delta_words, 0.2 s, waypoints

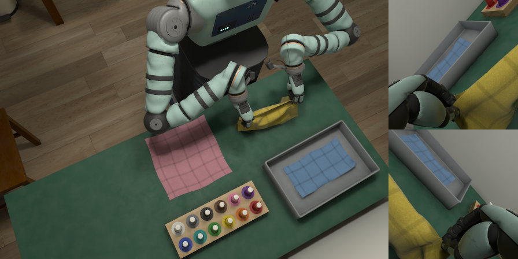R 191 1057 447, 0 100 0, 45 0 -89, 0, tips 16 38 102, 18 46 105, 7 45 104. L 369 1057 544, 0 100 0, -45 0 89, 0, tips 12 -47 100, 16 -56 104, 2 -54 104. Base. Camera 1152, 1 93 36, 100 -1 0

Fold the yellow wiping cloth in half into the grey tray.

R right 1 down 12 near 3 tipaway 0t502528481i498474486m498489494 L right 3 down 12 near 4 tipaway 0t506474481i500521491m502510496 B500500500
